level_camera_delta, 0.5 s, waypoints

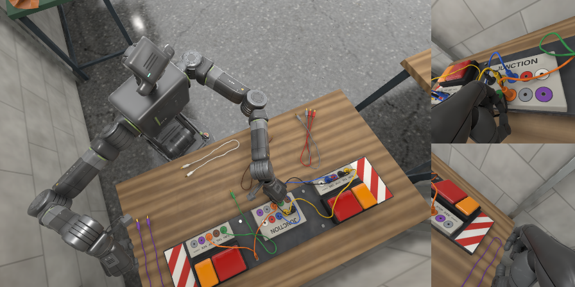R -304 740 -148, 0 100 0, 45 0 -89, 15, tips 17 26 107, 17 68 108, 6 43 74, -10 40 66, -22 39 59. L 212 912 47, -5 100 -7, -83 0 56, 0, tips 18 -39 106, 20 -51 107, 7 -45 63, -10 -43 57, -22 -41 51. Base. Camera 1781, -3 95 31, 100 4 0

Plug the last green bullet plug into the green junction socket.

R500500500500500500501t500499500i500500500m500500500r500500500l500500499 L500501501500500500516t499513501i497482501m500501510r500502507l501502508 B500500500
